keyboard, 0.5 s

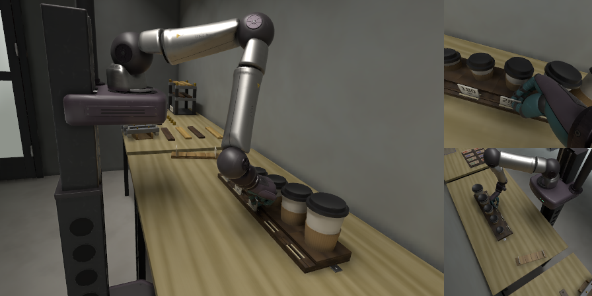R 136 402 745, -6 90 44, 96 -8 28, 0, tips 15 40 124, 24 52 126, 6 53 125, -10 43 56, -22 42 51. Base. Camera 448, 2 30 95, 100 -7 0

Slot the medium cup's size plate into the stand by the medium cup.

> z10 thumb -3 -23 6 index 2 19 4 middle 0 13 3 ring 0 -1 2 little 0 -1 2
